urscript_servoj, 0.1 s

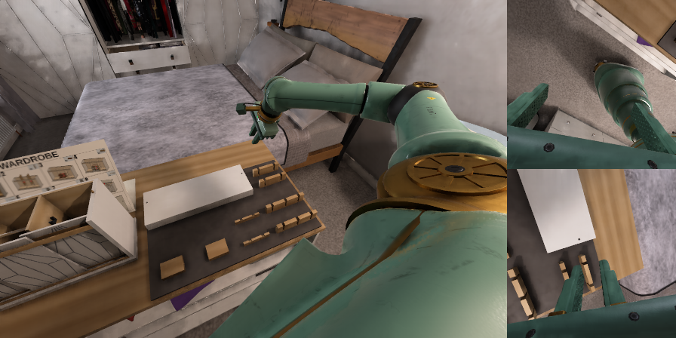R joints 66 75 -71 101 90 -70 -21, 500 -436 1063, 44 3 -90, 84 -36 41, 22. L joints 91 84 -84 142 130 -113 95, 280 319 1132, 0 0 -100, 0 -100 0, 110. Torso joints 443. Base. Head -43 46. Camera 94 -55 1481, 51 -47 -72, -68 -73 0
servoj([1.1464, 1.3171, -1.2386, 1.7712, 1.5757, -1.2255, -0.3693]) # right
rq_move(203) # right
servoj([1.5942, 1.4620, -1.4661, 2.4727, 2.2770, -1.9772, 1.6608]) # left
rq_move(0) # left
set_torso([0.443])
set_base([0.000, 0.000, 0.0000])
set_head([-0.7490, 0.8059])

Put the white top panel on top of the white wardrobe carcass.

servoj([1.1039, 1.3199, -1.1770, 1.7798, 1.5775, -1.2446, -0.3675]) # right
servoj([1.5356, 1.4619, -1.3855, 2.4785, 2.2975, -1.9995, 1.6782]) # left
set_torso([0.429])
set_base([0.000, 0.000, 0.0002])
set_head([-0.7470, 0.8069])
